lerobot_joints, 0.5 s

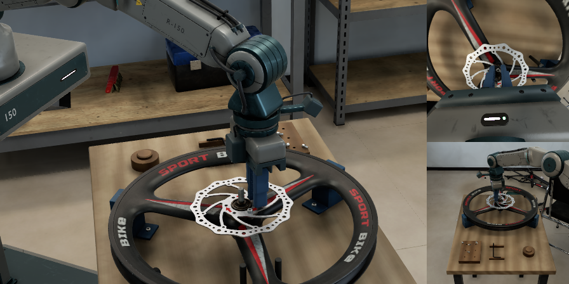R joints 17 66 10 45 -11 69 -54, 743 -166 109, 0 -1 -100, 70 -72 0, 13. Torso joints 554. Camera 1099 -1019 745, -39 77 -50, 90 42 -5
{"j1.pos": 17.2, "j2.pos": 66.4, "j3.pos": 10.2, "j4.pos": 44.9, "j5.pos": -10.6, "j6.pos": 69.4, "j7.pos": -53.6, "grip.pos": 11, "t1.pos": 553.8}

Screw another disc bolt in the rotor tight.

{"j1.pos": 15.3, "j2.pos": 66.0, "j3.pos": 4.8, "j4.pos": 45.4, "j5.pos": -5.3, "j6.pos": 68.8, "j7.pos": -26.3, "grip.pos": 0, "t1.pos": 553.8}
